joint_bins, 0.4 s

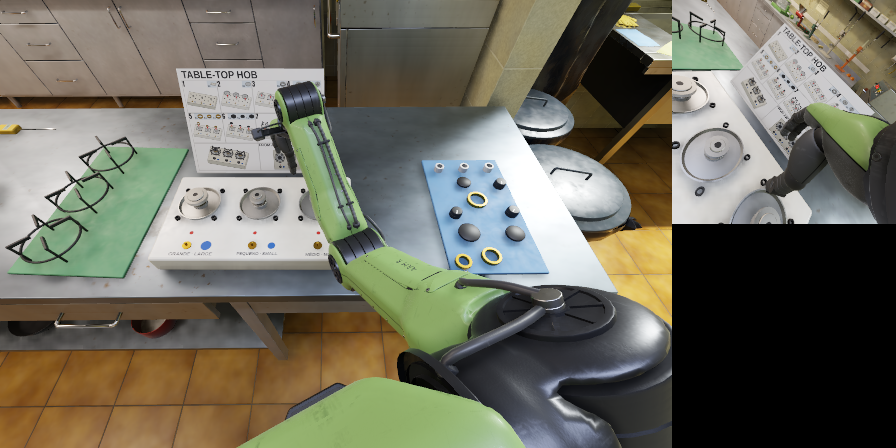R joints 41 0 88 -92 1, 657 -159 191, -1 0 -100, 100 -2 -1, 71, tips 15 4 124, 24 90 125, 7 90 125, -10 40 66. Torso joints 807. Base. Head -26 54. Camera 116 -32 672, 52 -25 -81, -44 -90 0

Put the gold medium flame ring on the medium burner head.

128 128 128 127 128 189 128 128 128 128 128 128 128 128 128 128 128 128 128 111 130 80 128 128
